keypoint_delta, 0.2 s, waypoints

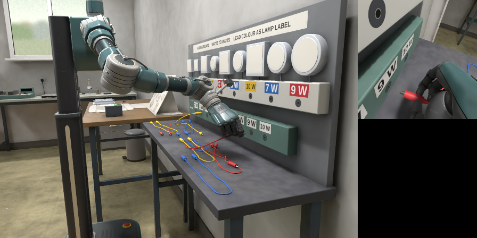R 203 232 900, 40 91 12, 29 0 -96, 0, tips 16 36 106, 18 57 108, 6 45 63, -10 43 55, -22 42 51. Base. Camera 1085, 0 18 98, 100 3 0

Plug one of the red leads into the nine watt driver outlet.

R500506502514495496510495505t502511495i502489494m500499499r500500500l500500500 B500500500
